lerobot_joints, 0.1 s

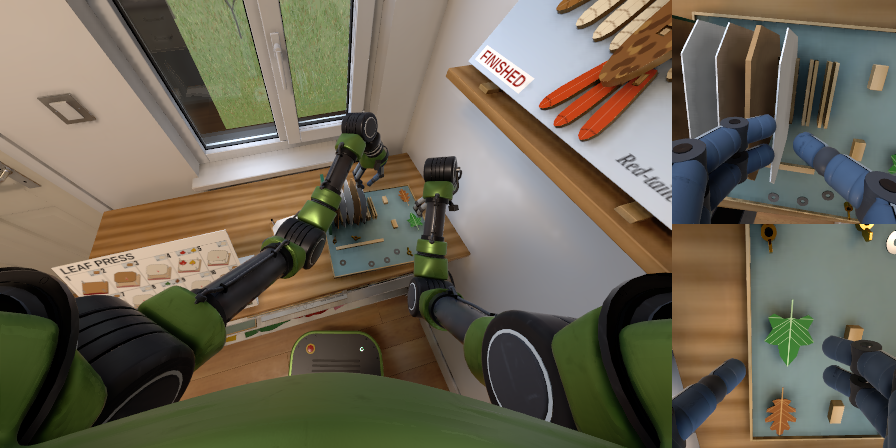R joints 7 19 102 -31 -98 -128, 581 -332 920, 2 7 -100, -35 93 6, 54, tips 0 -36 145, 12 35 147, -12 35 146. L joints -27 45 70 25 -92 135, 644 -100 988, -2 11 -99, 21 -97 -12, 12, tips 0 15 145, 12 -14 146, -12 -14 146. Torso joints 607. Base. Head 1 59. Camera 103 -1 1597, 52 1 -85, 1 -100 0
{"right_j1.pos": 7.2, "right_j2.pos": 19.0, "right_j3.pos": 101.7, "right_j4.pos": -31.1, "right_j5.pos": -98.0, "right_j6.pos": -127.7, "right_grip.pos": 43, "right_thumb_x.pos": 0.0, "right_thumb_y.pos": -36.3, "right_thumb_z.pos": 145.3, "right_index_x.pos": 11.5, "right_index_y.pos": 35.0, "right_index_z.pos": 146.6, "right_middle_x.pos": -11.5, "right_middle_y.pos": 35.1, "right_middle_z.pos": 146.4, "left_j1.pos": -26.6, "left_j2.pos": 44.7, "left_j3.pos": 70.3, "left_j4.pos": 25.4, "left_j5.pos": -92.3, "left_j6.pos": 134.8, "left_grip.pos": 10, "left_thumb_x.pos": 0.0, "left_thumb_y.pos": 15.3, "left_thumb_z.pos": 145.1, "left_index_x.pos": 11.5, "left_index_y.pos": -14.1, "left_index_z.pos": 146.3, "left_middle_x.pos": -11.5, "left_middle_y.pos": -13.7, "left_middle_z.pos": 146.2, "t1.pos": 607.0, "forward.pos": 0.0, "left.pos": 0.0, "turn_left.pos": 0.0, "pan.pos": 0.5, "tilt.pos": 58.6}

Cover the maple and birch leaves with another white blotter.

{"right_j1.pos": 7.2, "right_j2.pos": 19.0, "right_j3.pos": 101.7, "right_j4.pos": -31.1, "right_j5.pos": -98.0, "right_j6.pos": -127.7, "right_grip.pos": 43, "right_thumb_x.pos": 0.0, "right_thumb_y.pos": -36.0, "right_thumb_z.pos": 145.3, "right_index_x.pos": 11.5, "right_index_y.pos": 35.3, "right_index_z.pos": 146.7, "right_middle_x.pos": -11.5, "right_middle_y.pos": 35.4, "right_middle_z.pos": 146.4, "left_j1.pos": -26.4, "left_j2.pos": 44.2, "left_j3.pos": 71.1, "left_j4.pos": 25.7, "left_j5.pos": -92.1, "left_j6.pos": 135.0, "left_grip.pos": 10, "left_thumb_x.pos": 0.0, "left_thumb_y.pos": 15.3, "left_thumb_z.pos": 145.1, "left_index_x.pos": 11.5, "left_index_y.pos": -13.9, "left_index_z.pos": 146.2, "left_middle_x.pos": -11.5, "left_middle_y.pos": -12.9, "left_middle_z.pos": 146.2, "t1.pos": 607.0, "forward.pos": 0.0, "left.pos": 0.0, "turn_left.pos": 0.0, "pan.pos": 0.6, "tilt.pos": 58.6}
